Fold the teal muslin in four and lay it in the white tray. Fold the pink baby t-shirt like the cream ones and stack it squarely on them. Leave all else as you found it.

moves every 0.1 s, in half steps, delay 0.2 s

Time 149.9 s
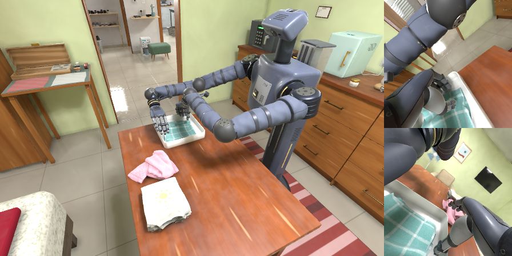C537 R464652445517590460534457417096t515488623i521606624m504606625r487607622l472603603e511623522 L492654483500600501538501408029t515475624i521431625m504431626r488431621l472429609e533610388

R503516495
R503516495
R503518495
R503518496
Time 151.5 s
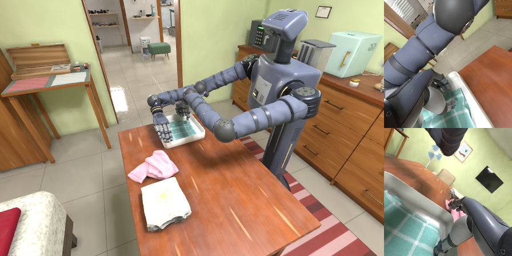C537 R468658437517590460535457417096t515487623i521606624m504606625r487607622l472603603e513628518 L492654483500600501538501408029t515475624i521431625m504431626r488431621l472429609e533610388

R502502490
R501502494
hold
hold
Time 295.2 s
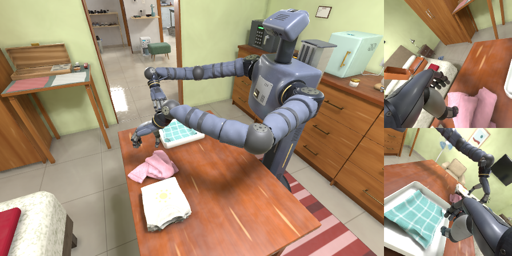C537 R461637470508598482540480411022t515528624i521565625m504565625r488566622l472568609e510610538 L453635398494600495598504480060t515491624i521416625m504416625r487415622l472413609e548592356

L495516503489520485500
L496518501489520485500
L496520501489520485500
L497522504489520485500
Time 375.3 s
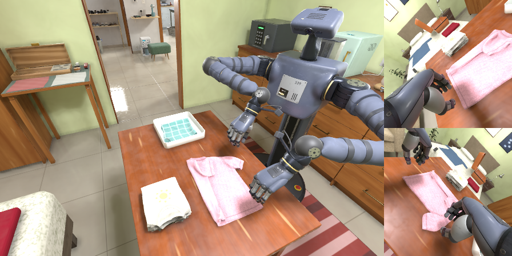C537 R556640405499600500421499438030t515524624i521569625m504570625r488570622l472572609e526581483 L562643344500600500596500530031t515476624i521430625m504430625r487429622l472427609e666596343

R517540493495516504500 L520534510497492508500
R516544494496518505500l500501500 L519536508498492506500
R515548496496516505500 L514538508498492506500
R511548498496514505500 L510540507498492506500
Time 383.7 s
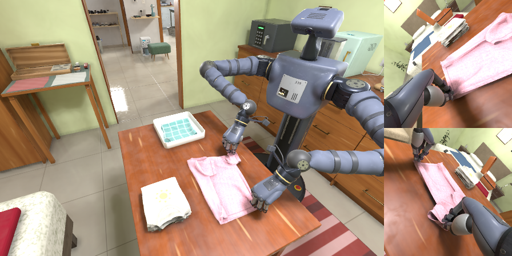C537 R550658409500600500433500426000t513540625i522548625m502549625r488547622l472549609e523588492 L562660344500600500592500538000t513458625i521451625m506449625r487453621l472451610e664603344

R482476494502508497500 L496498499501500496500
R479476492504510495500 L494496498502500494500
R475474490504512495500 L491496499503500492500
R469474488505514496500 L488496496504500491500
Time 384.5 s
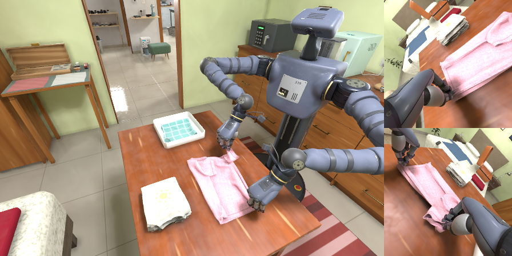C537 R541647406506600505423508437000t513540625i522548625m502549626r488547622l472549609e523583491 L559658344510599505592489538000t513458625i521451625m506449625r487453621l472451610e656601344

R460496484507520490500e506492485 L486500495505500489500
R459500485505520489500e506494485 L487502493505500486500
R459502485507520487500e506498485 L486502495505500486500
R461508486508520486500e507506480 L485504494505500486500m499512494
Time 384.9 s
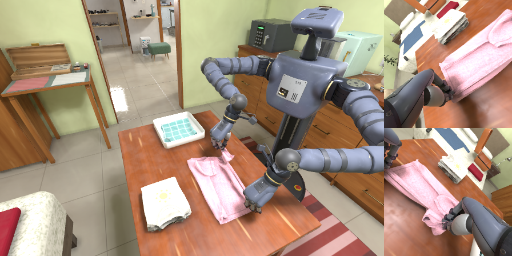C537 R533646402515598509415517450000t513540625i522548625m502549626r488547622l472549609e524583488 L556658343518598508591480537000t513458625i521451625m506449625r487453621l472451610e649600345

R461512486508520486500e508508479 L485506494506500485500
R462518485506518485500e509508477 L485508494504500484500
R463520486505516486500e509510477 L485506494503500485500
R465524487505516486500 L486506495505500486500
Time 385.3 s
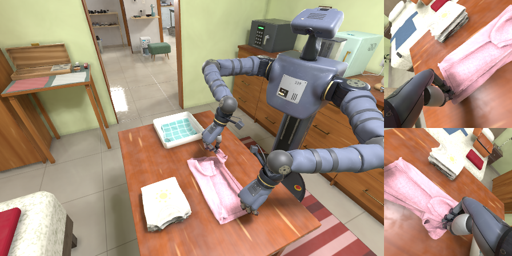C537 R525647399527596511411529464000t513540625i522548625m502549626r488547622l472549609e526585483 L554658342529595512588469536000t513457624i521451625m506449626r487453621l472451610e640600348

R467526488505516486500 L488508496505500486500
R469530488503514485500 L486510495504500488500
R469530488502512487500 L486510495504500491500
R475528490503510490500 L491510496504500491500
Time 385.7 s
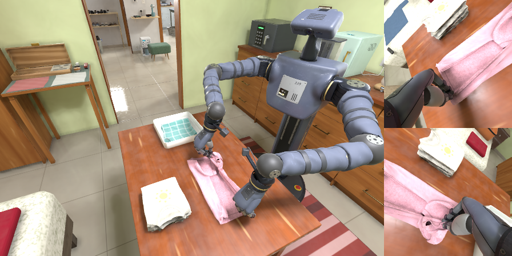C537 R518652396539592511412540475000t513540625i522548625m502549626r488547622l472549609e529590477 L551659341538591516584459535000t513457624i521450625m506448626r487453621l472451610e631600352

R480524493502508494500 L492510497503500492500
R486518495501506496500 L494508498501500496500
R490514497 L496506499500500497500
L498504499
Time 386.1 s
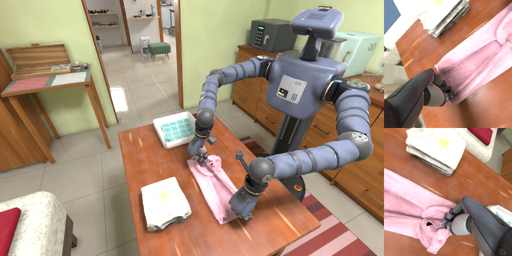C537 R514657394546588509414547482000t513540625i522548625m502549626r488547622l472549609e531595473 L549661340544588519581452533000t513457624i521450625m506448626r487453621l472451610e625601355

hold
hold
R500502500
hold
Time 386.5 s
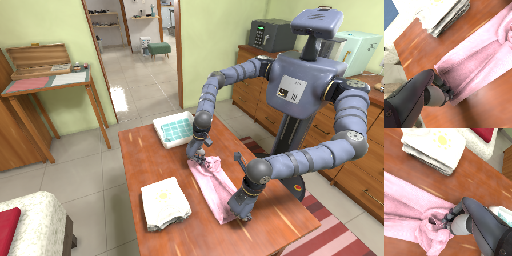C537 R513658394547588509414547483000t513540625i522548625m502549626r488547622l472549609e532595472 L549661340544588519581452534000t513457624i521451625m506448626r487453621l472451610e625601356

R498502499501502498500
R496498499 L498502499
R491498499500504500500
R485496497500506500500 L496502499
R482498494500508500500 L496500499
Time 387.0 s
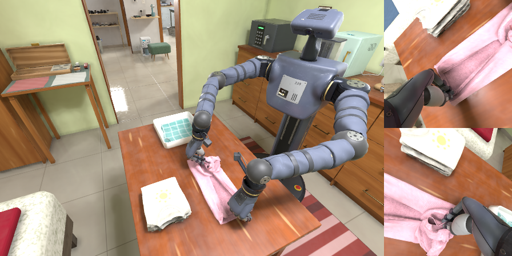C537 R512658394547588509414548484000t513540625i522548625m502549626r488547622l472549609e532595471 L549661339544588519581452534000t513457624i521450625m506448626r487453621l472451610e624601356

R480500493500510500500 L497502498
R480504493500508500500 L497502498
R483506493500506500500 L496504499
R486506495502506501500 L496502499
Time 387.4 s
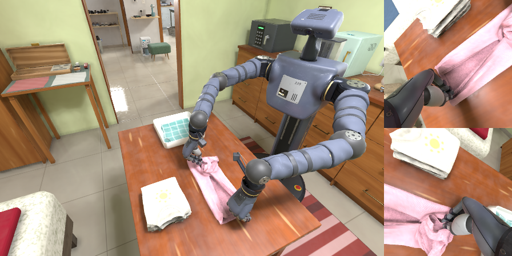C537 R508657392548587506413548490000t513540625i522548625m502549626r488547622l472549609e535596468 L548661339544588519581452534000t513457624i521450625m506448626r487453621l472451610e623601357

R491506496
R495504496500502500500 L498502499
hold
hold
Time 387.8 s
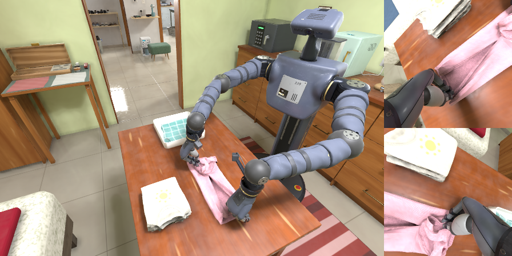C537 R506658391548587505413548492000t513540625i522548625m502549626r488547622l472549609e537597464 L547661339544588519581452534000t513457624i521450625m506448626r487453621l472451610e622601357

hold
R499502502
hold
R499502502
R499502502
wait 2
R505502504500498500500 L503502500
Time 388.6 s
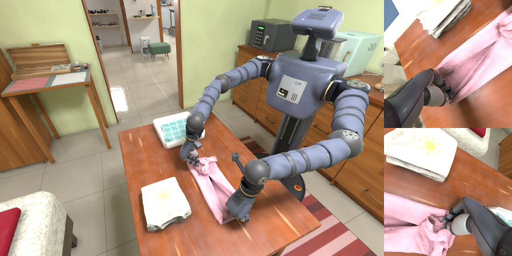C537 R506658391548587504413548492000t513540625i522548625m502549626r488547622l472549609e537597465 L547661339544588519581452534000t513457624i521450625m506448626r487453621l472451610e622601358

R510502507499496502500 L506502502
R513502509499496502500 L506502502
R515504511500496500500 L506502502
R516504509500496500500 L506502502e512486494
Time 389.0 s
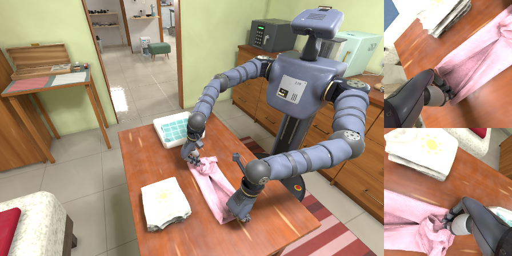C537 R507658392547588505413548490000t513540625i522548625m502549626r488547622l472549609e535596468 L548661339544588518581452534000t513457624i521450625m506448626r487453621l472451610e623601357

R514504508502496501500 L506502502
R508502506
R502502504500498500500
hold
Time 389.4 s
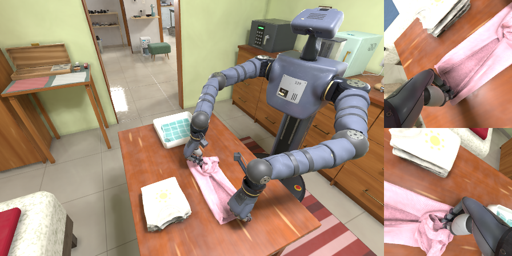C537 R510659394547588507413547488000t513540625i522548625m502549626r488547622l472549609e533596471 L549661340544588518581452534000t513457624i521450625m506448626r487453621l472451610e625600356

hold
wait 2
R501502498
hold
R501502498
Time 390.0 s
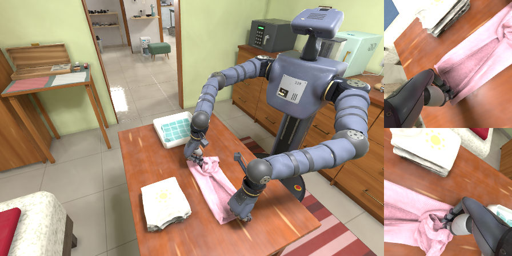C537 R510659394547588507413547488000t513540625i522548625m502549626r488547622l472549609e532596471 L549661339544588519581452534000t513457624i521450625m506448626r487453621l472451610e625600356

hold
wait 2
R499500502t506535482i497483491m503491494r499502500l500501500
Rt504516492i499497498m502500498r499509501l499505500
R499500502501500498500t502494498i500513500m501512499r499513501l499516501
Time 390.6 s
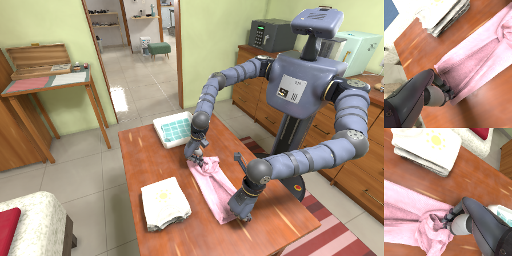C537 R510659394547588507413547488000t513541625i522548625m502549626r488547622l472549609e533596471 L549661339544588519581452534000t513457624i521450625m506448626r487453621l472451610e625600356

Rt502485500i500518501m501516500r500515500l500519500
R498502499t502482501i499518500m502515500r501510499l501513500
R498500499t501488501i499510500m501509500r501508499l501507499
Rt500496500i499503500m501503500r500505500
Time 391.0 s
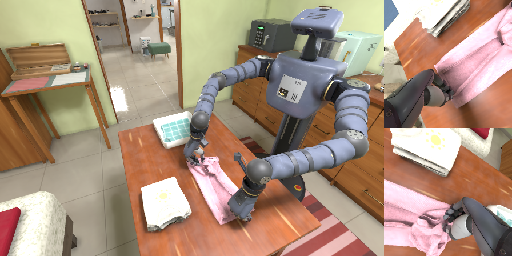C537 R510658394548588507413548488021t515529624i522565626m503565625r487563622l472567610e533596471 L549661339544588518581452534000t513457624i521451625m506448626r487453621l472451610e625600356

Rt500501500i500499500
hold
hold
R493496500498500499500
R486488499497500500500
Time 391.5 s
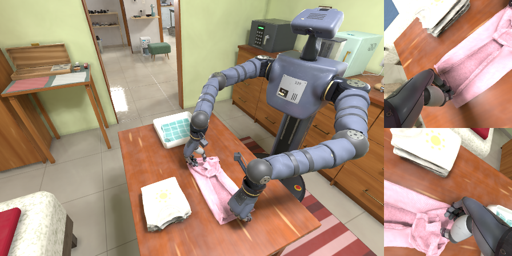C537 R510658394548588507413548488026t515526624i521567625m504568625r487568622l472570609e533596470 L549661339544588518581452534000t513457624i521451625m506448626r487453621l472451610e625600356

R484478501498498503500
R488468503499496509500
R494458505497490515500e485458524 Le498496499
R499454509495486521500
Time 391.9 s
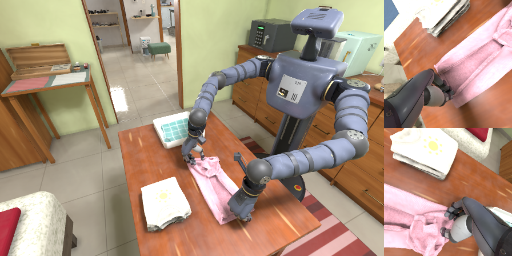C537 R507653394545589507412546486026t515526624i521567625m504568625r487568622l472570609e532594471 L549661339544588519581452534000t513457624i521450625m506448626r487453621l472451610e625600356

R502460514495486524500
R507470515494484523500
R516476516492484521500
R522480518492484521500
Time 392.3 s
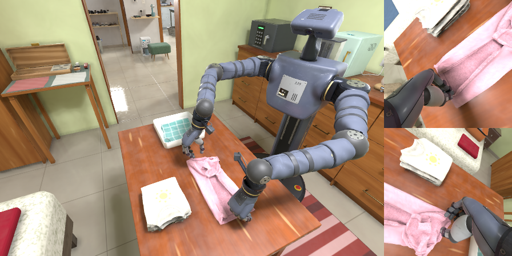C537 R507645396529595507408530474026t515526624i521567625m504568625r487568622l472570609e528586480 L549661340544588519581452534000t513457624i521451625m506448626r487453621l472451610e625600356

R529484521493484520500
R535486520493484520500
R538490522492484521500
R540494524492484521500
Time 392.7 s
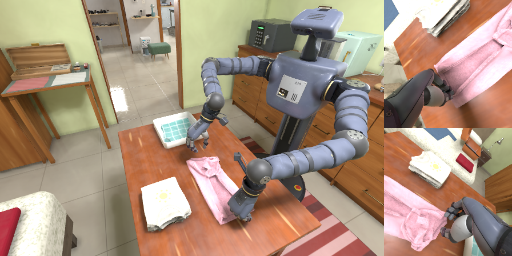C537 R512641400513599503408514462026t515526624i521567625m504568625r487568622l472570609e524581489 L549661339544588519581452534000t513457624i521451625m506448626r487453621l472451610e625600356

R537498524492484521500
R535502523490486520500e494484533
R536504526489488522500e496486526
R537504524488490521500e496492522
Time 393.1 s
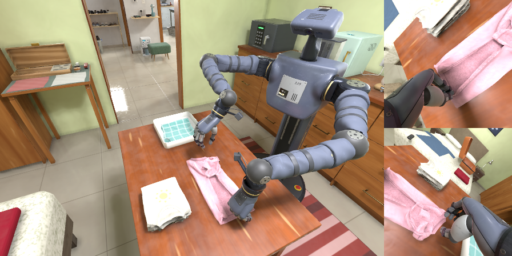C537 R519640405497600497413496452026t515526624i521567625m504568625r487568622l472570609e522579496 L549661339544588519581452534000t513457624i521451625m506448626r487453621l472451610e625600356

R535506523489492519500e496498519
R530508519491492516500e498500513
R521508515493494513500e499502509
R513508509495496506500e499498509
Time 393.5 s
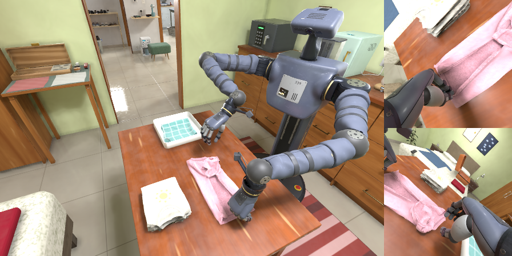C537 R526640410483598488418479447026t515526624i521567625m504568625r487568622l472570609e521579500 L549661339544588518581452534000t513457624i521451625m506448626r487453621l472451610e624600356

R506506505498498503500
hold
hold
R500502503500496500500t500496500i500504500m500504500r500504500l500504500
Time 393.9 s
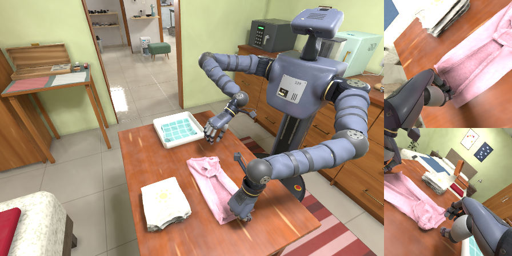C537 R527641411480597485420475446026t515526624i521567625m504568625r487568622l472570609e521580501 L549661339544588518581452534000t513457624i521451625m506448626r487453621l472451610e625600356

R499502504499490502500t500494500i500506500m500506500r500506500l500506500
R500504507495484504500
R500506507494480505500
R501508508494478505500
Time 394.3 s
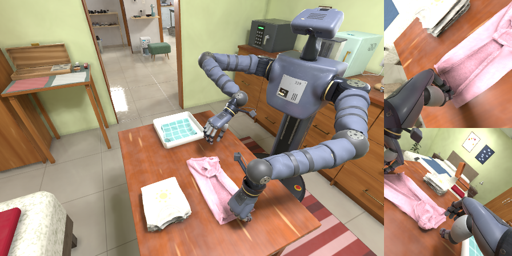C537 R527641411479596482424473441036t515521624i521572625m504573625r487573622l472575609e521580504 L549661339544588519581452534000t513457624i521451625m506448626r487453621l472451610e625600356

R500508507494476505500
R500512507492474504500
R499514509491472506500
R500514507493472507500e499504546
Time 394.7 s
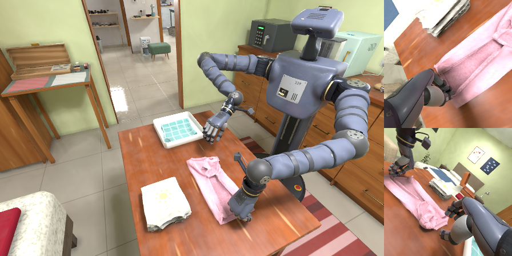C537 R527642413480594474436467430038t515521624i521573625m504574625r487574622l472576609e520583513 L549661339544588519581452534000t513457624i521451625m506448626r487453621l472451610e625600356

R499514504493474507500e502504536
R499516502491474506500e501510540
R499520504492474504500
R498518503492474504500 L500502500
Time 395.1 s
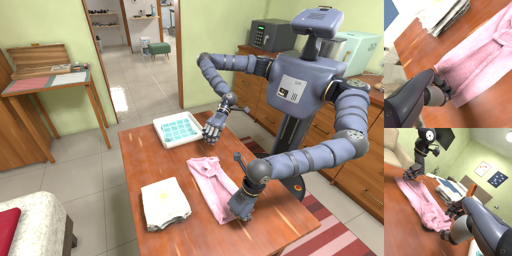C537 R527645413481592465453460421038t515521624i521573625m504574625r487574622l472576609e519586521 L549661339544588519581452534000t513457624i521451625m506448626r487453621l472451610e625600356

R499518502491474506500
R499520502491474506500
R499522502494474505500
R498526496493472503500
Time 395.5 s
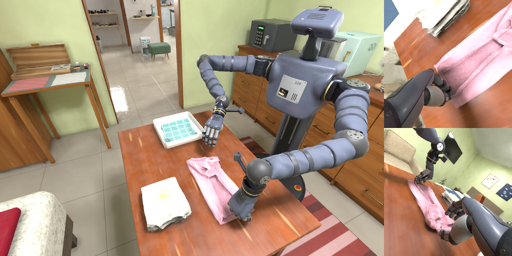C537 R527649413485589456471454416038t515521624i521573625m504574625r487574622l472576609e520591528 L549661339544588518581452534000t513457624i521451625m506448626r487453621l472451610e625600356

R500530490494472501500
R499536484494472501500
R500536480494474501500
R498534482496482499500
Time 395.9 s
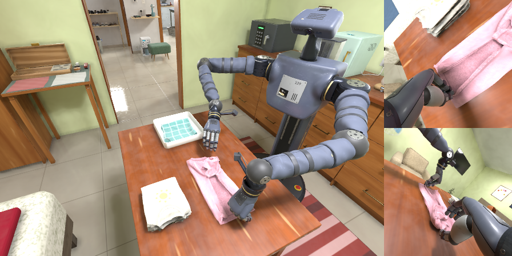C537 R527654411493587450489450414038t515521624i521573625m504574625r487574622l472576609e520597530 L549661339544588518581452534000t513457624i521451625m506448626r487453621l472451610e625600356

R499528484497490500500
R501522488
R501516491498498499500
R501510496
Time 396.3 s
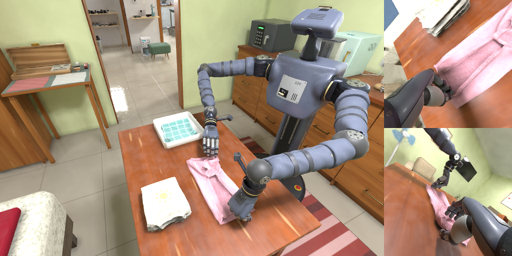C537 R527660408498586448498448414038t515521624i521573625m504574625r487574622l472576609e521604527 L549661339544588518581452534000t513457624i521451625m506448626r487453621l472451610e625600356

hold
hold
R501502498t500505500i500496500m500496500r500495500l500496500
Rt500506500i500495500m500495500l500495500
R500504497i500495500m500495500r500494500l500495500
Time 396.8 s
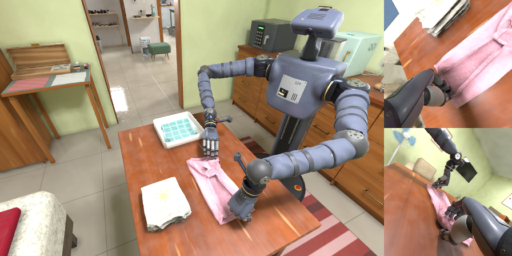C537 R527661407499585448498448415038t515521624i521573625m504574625r487574622l472576609e521606527 L549661339544588518581452534000t513457624i521451625m506448626r487453621l472451610e625600356

Rt500504500i500495500m500495500r500494500l500495500
R500504497t500504500i500495500m500495500r500494500l500495500
Rt500504500i500495500m500495500r500494500l500495500
Rt500504500i500495500m500495500r500494500l500495500
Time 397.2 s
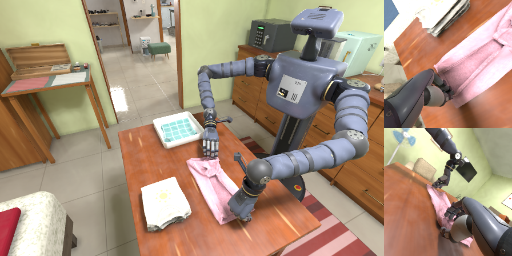C537 R527661407499585448498448415025t515527624i521567625m504567625r487566622l472569609e521606526 L549661339544588518581452534000t513457624i521451625m506448626r487453621l472451610e625600356

R501502498t500504500i500495500m500495500r500494500l500495500
R500502497t500504500i500494500m500495500r500494500l500495500
R500504497t500504500i500494500m500495500r500494500l501495500
R500504497t500504500i500494500m500495500r500494500l501495500
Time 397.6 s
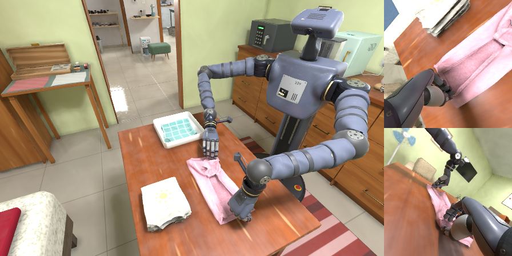C537 R527661406499585448498448415014t515532624i521560626m504561625r487558622l472563609e521606526 L549661339544588518581452534000t513457624i521451625m506448626r487453621l472451610e625600356

Rt500505500i500494500m500495500r500494500l500495500
Rt500505500i500494500m500495500r500494500l500495500
Rt500505500i500493499m499495500r500495499l500495500
Rt499505500m500495500l500495500
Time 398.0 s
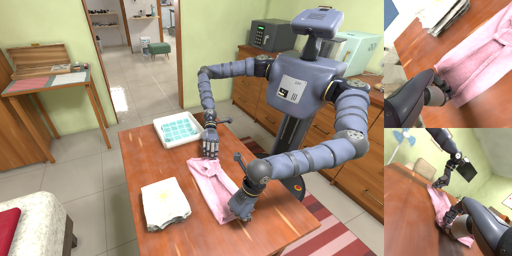C537 R527661406499585448498448415002t515537624i521553626m504555626r487551622l472556609e521606526 L549661339544588518581452534000t513457624i521451625m506448626r487453621l472451610e625600356

Rt499506500i500496499m500494500l500495500
Rt500507500
Rt501508499
Rt502516493i498490496m500496497
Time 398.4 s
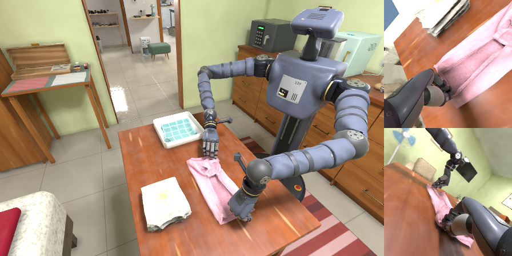C537 R527661406499585448498448415000t514540626i522550625m504549626r487547621l472550609e521606526 L549661339544588518581452534000t513457624i521451625m506448626r487453621l472451610e625600356

Rt503531486i497482492m501491495
Rt505539479i497477488m501489493
hold
hold
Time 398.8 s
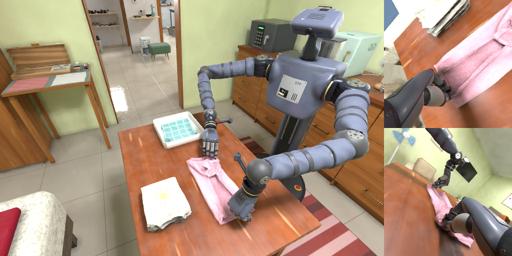C537 R527661406499585448498448415000t514545625i522550626m505547626r487547621l472549609e521606526 L549661339544588518581452534000t513457624i521451625m506448626r487453621l472451610e625600356

R499502502
R499502504500496500500 L497500498
R497502508500494500500 L494500498
R495502511500492500500 L492500497
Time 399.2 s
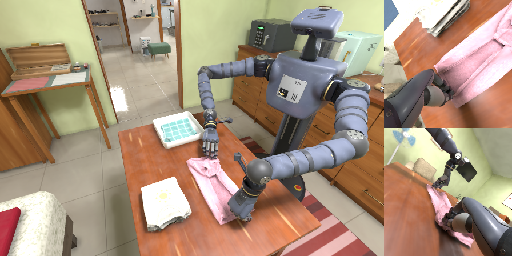C537 R527661406499585448498448415000t514547624i522551626m505548626r487547621l472549609e521606526 L549661339544588518581452534000t513457624i521450625m506448626r487453621l472451610e624600356

R495500514499492502500 L491500496499500502500
R495500514499490502500 L491500496
R498502513500490500500 L491500496
R495502514500490500500 L491500496
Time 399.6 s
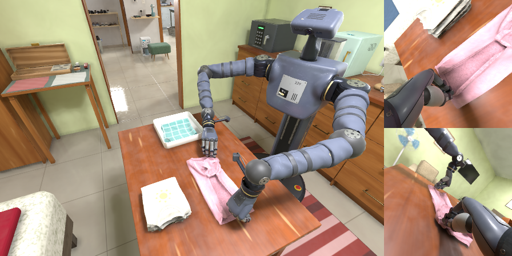C537 R526661408501585448503448415000t514547624i522551626m505548626r487547621l472549609e521606528 L547661339544588518581452534000t513457624i521450625m506448626r487453621l472451610e622600357

R492504514500490500500 L491502496
R492504514500490500500t501496501i499499500m499503500r500504500l500504500 L491502496
R495504511500490500500 L492504497
R496504509500492500500 L494504495
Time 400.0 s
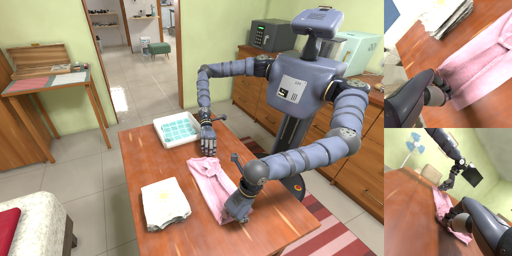C537 R525661411505585448510448415000t514547624i522551626m505548626r487547621l472549609e522605530 L545661338544588518581452534000t513457624i521451625m506448626r487453621l472451610e619600359

R497504508500494500500t501503498i499495498m500500499
Rt501504498 L497502498
R499502502t501505498
Rt501503499i500497499
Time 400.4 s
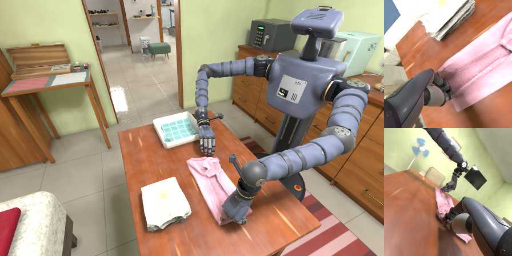C537 R525662413508585448514448416000t514543624i521552626m504550625r487551621l472553609e522605531 L544661337544588518581452534000t513457624i521451625m506448626r487453621l472451610e618600361

hold
hold
hold
hold
Ri500497499
Rt500502499
hold
hold
Rt500503499
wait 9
Ri500498499
Rt500502498
hold
R500500500503498500500t500501499i500499500m500501500r500501501l500501500
